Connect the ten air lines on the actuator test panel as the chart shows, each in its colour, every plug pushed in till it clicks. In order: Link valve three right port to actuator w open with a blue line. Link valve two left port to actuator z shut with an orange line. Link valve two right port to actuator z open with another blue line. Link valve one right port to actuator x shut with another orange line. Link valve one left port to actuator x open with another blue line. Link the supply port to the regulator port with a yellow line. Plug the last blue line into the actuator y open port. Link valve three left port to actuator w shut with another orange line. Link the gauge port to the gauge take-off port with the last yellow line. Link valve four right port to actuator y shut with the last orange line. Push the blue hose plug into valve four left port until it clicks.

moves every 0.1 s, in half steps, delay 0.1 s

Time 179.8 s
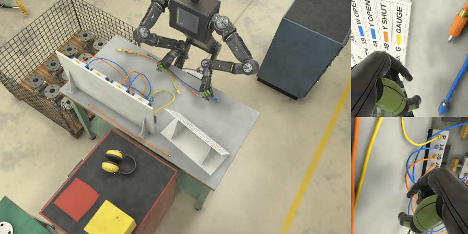C561 R486917583427564524478511403017t515524624i515570625m506543574r490541566l478540559e460844587 L575919521556567451566500575018t515476624i515430625m507456574r490460566l479461560e626853534

R473512587494540502500e516498493 L521510513500488500500
R467510584494540502500e502504500 L521510513500488500500
R461510582494540502500e483512509 L519508511500490498500
R455510580494540502500e465518518 L517508511500490498500
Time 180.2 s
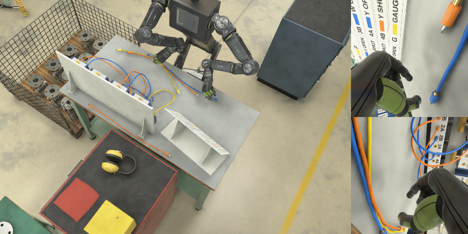C561 R480920601435565539451505413017t515524624i515570625m506543574r490541566l478540559e464843585 L580922523560567456559500581018t515476624i515430625m507456574r490460566l479461560e627854535

R456512574494538502500e457522524 L511508511500492500500
R458514564494532502500e458522526 L510506509500494500500
R465512550496522502500 L508504506
R476510531498512500500 L506502506500498500500
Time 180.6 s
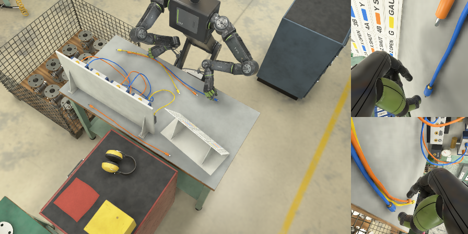C561 R471922616446567551431500427017t515524624i515570625m506543574r490541566l478540559e456848590 L583923525562567459555500584018t515476624i515430625m507456574r490460566l479461560e627856535

R487506515 L504502504
R496502508
hold
hold
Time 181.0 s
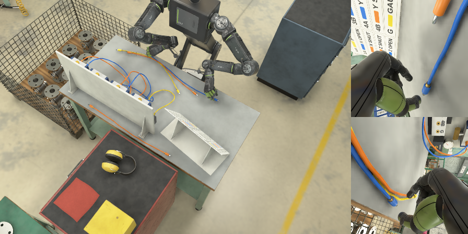C561 R469924619448567553429500430017t515524624i515570625m506543574r490541566l478540559e452849592 L583924525562567460554500584018t515476624i515430625m507456574r490460566l479461560e627856535

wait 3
R498500502
hold
hold
R494500506500504500500t500502500i500497500
R487504511500508500500t500504500i500496500 L502500502
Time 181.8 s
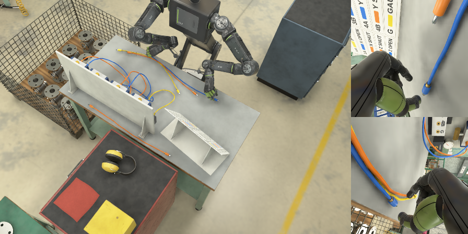C561 R469924619448567553429500430017t515524624i515570625m506543574r490541566l478540559e452849592 L583924525562567460554500584018t515476624i515430625m507456574r490460566l479461560e627856535

R481506519500514500500i500496500 L504504504498498500500
R477508523500516500500t500503500i500496500 L506506504498496500500
R475510523500516500500t500503500i500496500 L504506504
R479514519500514500500t500503500i500496500 L504504504500498500500
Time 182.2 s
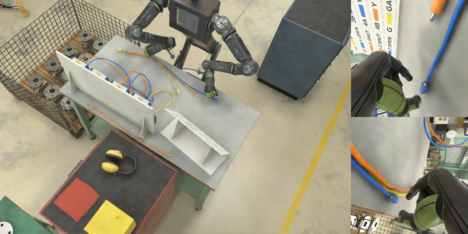C561 R465926623454567558422500437011t515528624i515565625m506543574r490541566l478540559e448850595 L584925525563567460553500585018t515476624i515430625m507456574r490460566l479461560e627857536

R487518511500510500500t500503500i500497500 L504504502
R496520506t500498500i500501500 L502504502500498500500
R498518502t500496500i500503500 L502504502
R498514500t500493500i500507500 L500502502
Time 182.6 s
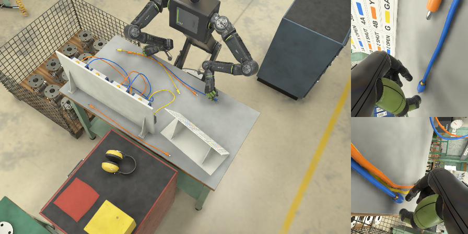C561 R462930624457567561418500442008t515530624i515563625m506543574r490541566l478540559e445851598 L585927526564567461552500586018t515476624i515430625m507456574r490460566l479461560e627857536

R496506496t500493500i500508500 L500502502e492498496
R494502496i500507500 L498502504
R492500494t500497500i500507500 L498502502
R492500494
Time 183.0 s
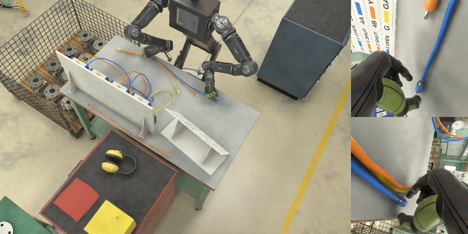C561 R462931623457567561418500442019t515522624i515569625m506543574r490541566l478540559e445852598 L585928526564567461552500586018t515476624i515430625m507456574r490460566l479461560e626857535

R492500494i500505500 L500502502
R494500494 L500502502
R494500494i500503501 L500502502
R496500496t500505500i500497501 L500502504
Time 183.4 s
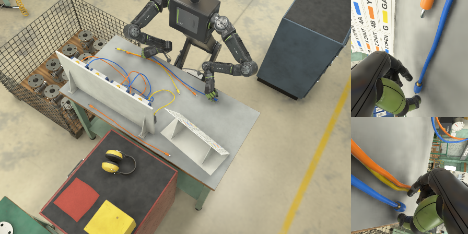C561 R460931622457567561418500442022t515522624i515574625m506543574r490541566l478540559e444851598 L585929526564567461552500586018t515476624i515430625m507456574r490460566l479461560e626858535

R500498500i500491500 L500502504
R506496502i500495500 L500502502
R512492505t500503501i500494500
R516490507t500499500i500498500 L500502502
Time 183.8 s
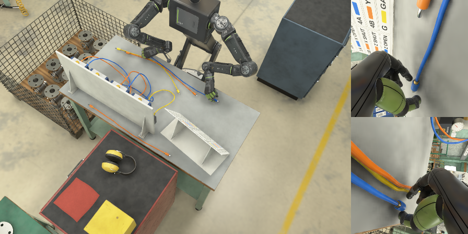C561 R461931621457567561418500442014t515526624i515568625m506543574r490541566l478540559e444850598 L585930526564567461552500586018t515476624i515430625m507456574r490460566l479461560e626858535

R516492505t500505499i501493499m500500499r500500499l501500499 L500502502
R518494501t500502499i500497499m500500501r500499500l501499500e515498487 L500502502
R520496493t500506499i500494499m500500499r500500499l501500499e519500485 L498502502
R523498487t500499500i499500500m500500501r500500501l500500501 L498502502
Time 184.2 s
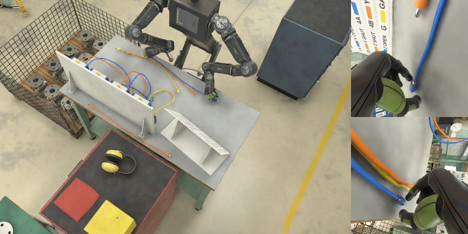C561 R465929621457567561419500442009t515529624i516563625m506543574r490540566l479539559e447851596 L585931526564567461552500586018t515476624i515430625m507456574r490460566l479461560e625859535

R519502489t500503499i500496499m500500499r500500499l500500499 L500502502
R512506493t500498501i500503501m500500501r500500501l500500501 L500502504
R506510496
R502510500
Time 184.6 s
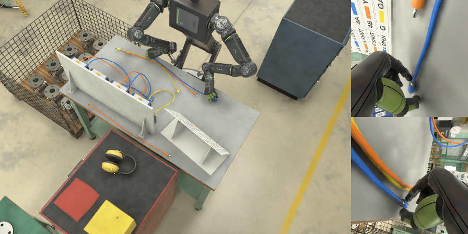C561 R468930618457567561418500442008t515530624i516563625m506543574r490540566l479539559e450852594 L585931526564567461552500586018t515476624i515430625m507456574r490460566l479461560e625859535

R500506502 L500500502t500497500i500503500r500500499
Lt501494499i501506499m500500497r500500497l500500498
Ll501500497
Rt500505500i500494500 Lt501494499i501506499m500500497r500500497
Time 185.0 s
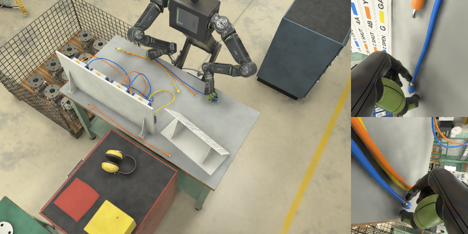C561 R469931618457567561418500442010t515529624i515564626m506543574r490540566l479539560e451853594 L585932526564567461552500586013t515473624i515433625m507456572r490460565l478461559e625860535

Lt501495499i501506499m500500497r500500497l501499497
Rt500506500i500493500 Lt501495499i501506499m500500497r500500497
Rt500501500 Lt501494499i501507498m500500497r500500497l500500498
Rt501504499i501493498m500500499r500500499l500500499 Lt501494499i501507498m500500497r500500497l500500498
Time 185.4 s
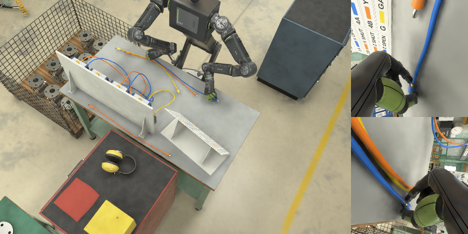C561 R469931618457567561418500442004t515533625i515561627m506543574r490540566l479539560e451853594 L585932525564567461552501586005t515467623i516438624m507456569r491460561l479460555e625860535

Rt501509497i502489496m500500497r500500497l500500497 Lm500500497l500500498
Rt501512496i502487495 Lt501495499i501506499m500500497r500499497l500499498
Rm500500497r500500497l501500497 Lt501495499m500500497l500499498
Rt501512497i502487496m500500497r500500497l501501498 Lt501494499i501507499m500499498
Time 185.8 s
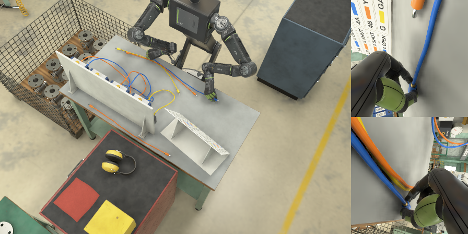C561 R469931618457567561418500442002t515534624i516559626m506543572r490540563l479539557e451853594 L585932526564567461552501586003t515465623i516439624m507456565r491460558l479460553e625860535

Rm500500497l501501498 Lr499499499l500499499
Rm500500497r500500497l500500498 Lt501493498i501508498m500499499l500499499
Rt501514495i502485494m500500497l500500498 Lt501490497i501510497r499498499
R502498506t502519493i504480492m500500497r500501497l500500498 L500496502t501485495i502515495
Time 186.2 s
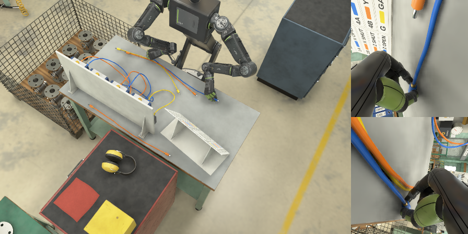C561 R469931618457567561418500442002t515534624i516559626m507544568r490540560l479540554e451853594 L585931526563567461552501586003t515465623i516440624m507455563r490459556l478458551e625860535

R506492508t502520493i504479492m500500497r500501497l500501498 L502490502i503516494
R515482513t501514496i502485495m500500497l500501498 L502478502t501487496i502514496
R525470519t501511496i500487495r500501498 L500466502t501493498i501508498
R532460530t502508498i500489496m500501498l500501499e519500489 L496456504t501495499i500506499
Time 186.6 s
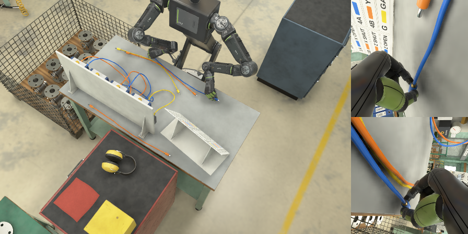C561 R471929620457567561418500442002t515535624i516559626m507544564r490541557l478541552e451854594 L585929526564567461552500586002t515465623i516440625m507455563r490457556l478458551e626859535

R536456536r499501499e531494480 L492452506i501506498
R532462534m500501499r499501499e535494478 L489458509
R526470530t501512496i502488496e531496482 L487470511t501492498i501508498
R517480521t501514495i502486495e521498489 L487482509
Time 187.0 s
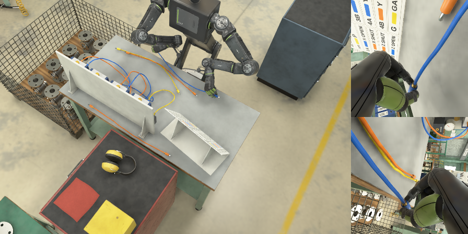C561 R478921627457567560419500442003t516533625i516559626m507545563r490542556l478542551e457853591 L583920527563567461552500586003t515466624i516440625m507455563r490457556l478458551e627855535

R509488513t500512496i501488496e512500495 L490490507
Rt500509498i501490497r500501500e504498496
hold
hold
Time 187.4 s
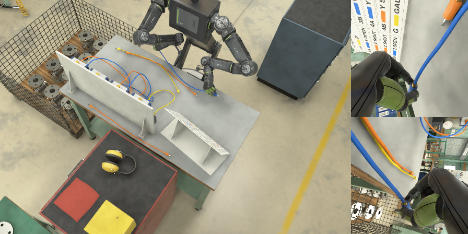C561 R480919629457567561418500442003t516534624i516559626m507545563r490543556l478542551e460853589 L582919528564567461552500586003t515465624i516440625m507455563r490457556l478458551e625856534

Rt500509497
hold
B500493500
B500482500
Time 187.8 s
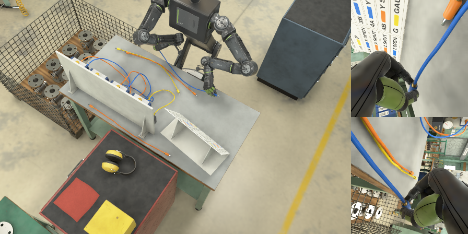C561 R480919629457567561418500442003t515534624i516559626m507545563r490543556l478542551e460853589 L582919528564567461552500586003t515465624i516440625m507455563r490457556l478458551e625856534

B500469500
B500458500
R494500508 B499448499
B499441499
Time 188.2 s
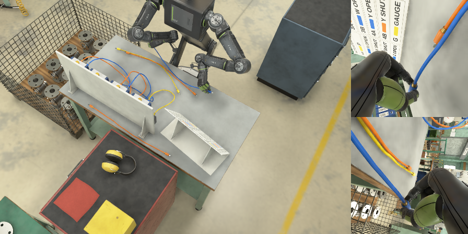C561 R468919637457567561418500442003t515534624i516559626m507545563r490543556l478542551e449852595 L570919535563567461552500586003t515465624i516440625m507455563r490457556l478458551e615856540

B499437499
B500435500
B500437500
B500442500
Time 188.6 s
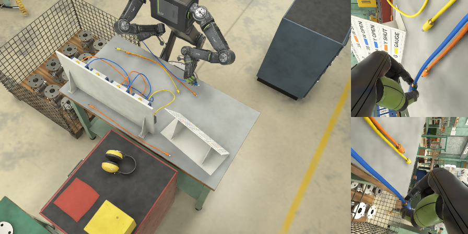C561 R445919652457567561418500442003t515534624i516559626m507545563r490543556l478542551e428853610 L547919551564567461552500585003t515465624i516440625m507455563r490457556l478458551e593856555

B499448500
R504498500 B499457500
B500469499
B500481499
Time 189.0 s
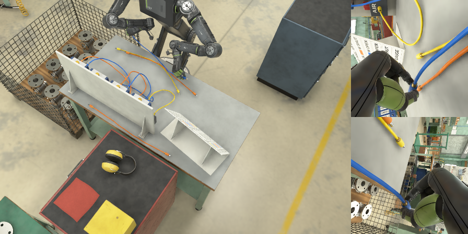C561 R427919664457567561418500442003t515534624i516559626m507545563r490543556l478542551e409853622 L528918562564566461552500585003t515465624i516440625m507455563r490457556l478458551e574856567

hold
hold
hold
L500498502
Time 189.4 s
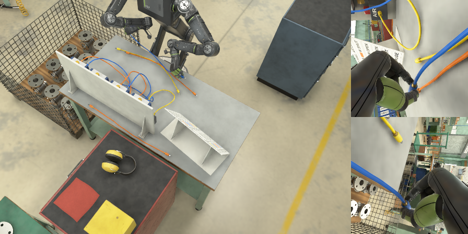C561 R425919665457567561418500442003t515534624i516559626m507545563r490543556l478542551e405853625 L527919563564567461552500585003t515465624i516440625m507455563r490457556l478458551e570856570

Lt500493498
hold
hold
hold
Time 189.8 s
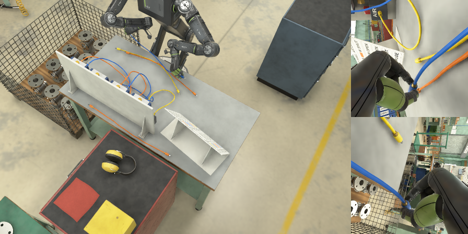C561 R425919665457567561418500442003t515534624i516559626m507545563r490543556l478542551e405853625 L526919563563567461552500585003t515465624i516440625m507455563r490457556l478458551e570856570

hold
R506500498 L496496498
R510500495500498500500 L490492493500502500500
R521500479502490500500 L481484485500506500500
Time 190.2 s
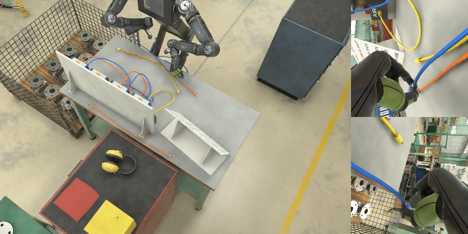C561 R426919665457567561418500442003t515534624i516559626m507545563r490543556l478542551e405853625 L526918563563567461552500585003t515465624i516440625m507455563r490457556l478458551e570856570

R530502462502482498500e543488478 L473474474500510498500
R529500444504474498500e548474475 L462464468502518496500
R524498431504468498500e541468478 L450458465502526496500
R516494425504466498500e529464484 L442452467502530496500t500491498i502509497
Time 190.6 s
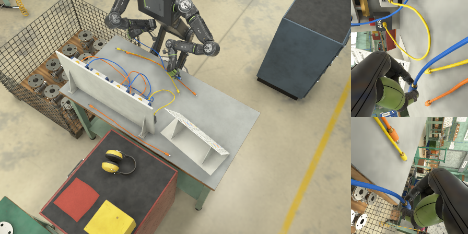C561 R431919654448565556428502431003t515534624i516559626m507545563r490543556l478542551e413850621 L519913556560566455561498579003t515465624i516440625m507455563r490457556l478458551e569853568

R510492424504464496500t500510497i502488496e517462489 L438448470504530496500t500489497i502511496
R504490422504462496500t500512496i502486495e502470496 L435446476504532494500t501487496i502513495
R502488422504462496500t501514496i503484494e490476501 L433446480502532496500t502485495i502514495
R498486424504464498500t502516495i503482493e482476503 L433446484502532496500t503483494i502515494
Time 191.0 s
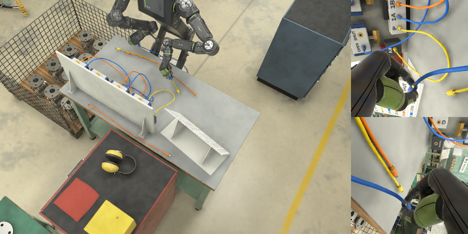C561 R433917637436565542449507414003t515534624i516559626m507545563r490543556l478542551e416843619 L505902549551565444577493563002t514465624i516441625m507455563r490457556l478458551e568846566

R496486424504464498500t502518494i503481492e474480507 L433448486504530496500t503481492i503517493
R496484424506462498500t503520493i504479492e467484510 L430450490504530494500t503481493
R494482426506462496500e465484514 L428450492502532496500
R494484424504462496500e461486516 L428450494502532496500
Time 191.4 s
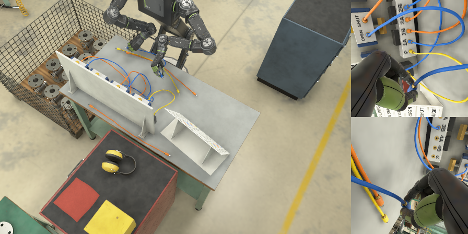C561 R433914619428564527475512404002t515534624i521558626m507545563r490543556l478542551e411839620 L490892545540566436589489544002t514465624i516441625m507455563r490457556l478458551e563840563

R492482423504462496500i496480491e457488520 L428452496504530496500
R490482425504462496500t508518494i494481491e455484521 L424454500504530496500
R486482425504464496500t511517494i495480490e463472518 L424456500504532494500e478484491
R484482425504464498500e465468520 L424458502504532494500e461474490
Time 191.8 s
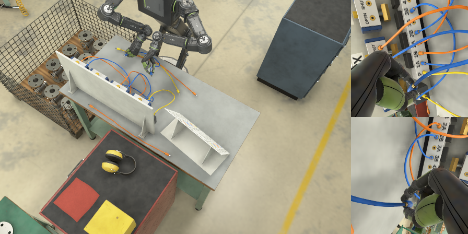C561 R431911601424565509502516401000t509537623i523556626m507545563r490543556l478542551e403835624 L474882544527566430596484522002t514465624i516441625m507455563r490457556l478458551e556834560

R486482427504462498500t513519493i499480491e454482525 L424462502504530496500e454470491
R482484427504462496500i503483493e446502535 L420464503502532496500e452474491
R478488429506462496500t504521492e444514539 L420470503502532496500t504481493e452480493
R472488428506462496500e450514537 L418470503504530496500
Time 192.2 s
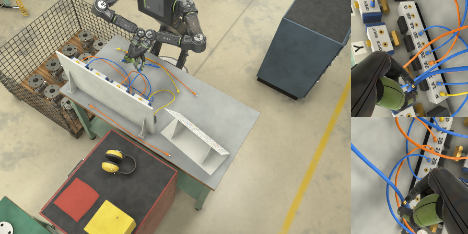C561 R428908584425566491529520406003t521533625i516557625m507545563r490543556l478542551e394832629 L456875543512568427598480498002t514465624i516441625m507455563r490457556l478458551e547828558

R470490428504464496500t499521492e454512535 L418472505504530496500
R466494430504464496500e460510534 L418478505504532496500
R462500434506462496500 L420484503504532496500
R454502435506462496500 L416484501502532496500
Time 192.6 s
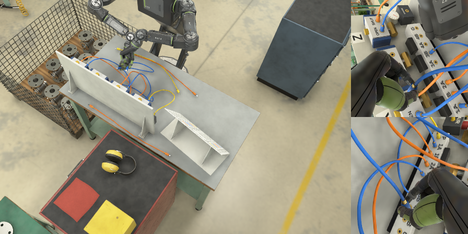C561 R421906567431568474553523418002t520534624i516557626m507545563r490543556l478542551e385834636 L438870543498570428594477475002t514465624i516441625m507455563r490457556l478458551e535824557

R449510439506462496500t498520492i503481492 L416492499502532496500
R445514445506464496500 L418502495504530496500
R443516451506464494500 L424506492504528496500
R446518459504470496500 L439508489502522498500
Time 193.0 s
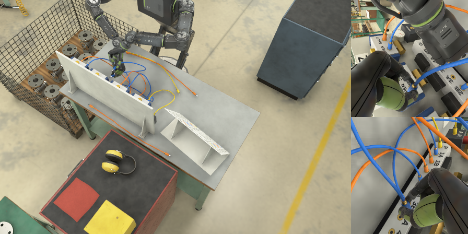C561 R411909553441570460573526437002t518534624i516558626m507545563r490543556l478542551e381832640 L419870542485572433585475454002t514465624i516441625m507455563r490457556l478458551e522824557

R454514465502476498500 L455510487500516498500
R469508478502484498500e513492487 L472508490500510500500
R483502489t500518494i503483493e504502496 L486504495
R494502500t499512497i502489496 L496500500500502500500t504484494i502513495
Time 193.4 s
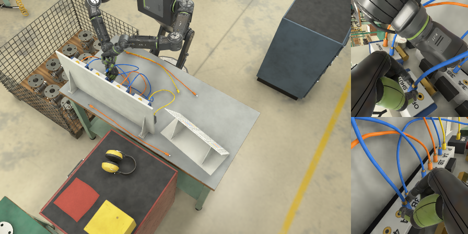C561 R402912546449572453582526450002t517534624i516558626m507545563r490543556l478542551e383829638 L410872539479573435580474445002t514465624i516441625m507455563r490457556l478458551e513827558

Rt499509497i502491497 Lt503490497i501508498
Rt499510497 Lt503492497i501506498
Lt502492498
Ri501491497
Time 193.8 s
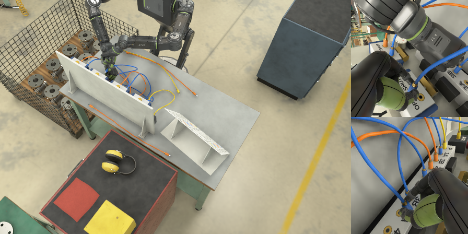C561 R402912545449572453583526450003t516533624i516558626m507545563r490543556l478542551e383829638 L409872539479573435579474445002t516465624i516440625m507455563r490457556l478458551e512827558

hold
R504498504 L504498502
hold
hold
